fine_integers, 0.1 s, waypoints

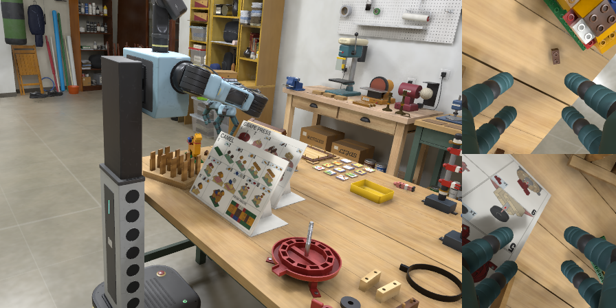R 424 40 1001, 0 0 -100, -70 71 0, 45, tips 19 -31 131, 19 31 131, -19 30 130, -19 -30 131. L 517 280 976, 4 1 -100, -51 86 -1, 46, tips 19 31 131, 19 -31 131, -19 -30 131, -19 31 131. Base. Camera -639 -1374 1501, 58 74 -33, 80 -59 7
42448,4038,100112,-11901,29067,65,4524,1869,-3087,13085,1857,3057,13094,-1857,2990,13038,-1857,-2976,13073,51697,28022,97601,-8150,29947,57,4559,1868,3072,13142,1857,-3108,13131,-1857,-3027,13097,-1857,3101,13100,0,0,0

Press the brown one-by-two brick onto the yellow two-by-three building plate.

42402,3995,100135,-11883,28980,134,4562,1869,-3082,13088,1857,3025,13091,-1857,3008,13035,-1857,-3012,13078,51012,29777,94629,-920,30685,6,4620,1868,3090,13143,1857,-3174,13146,-1857,-3034,13091,-1857,3138,13103,-29,-26,1
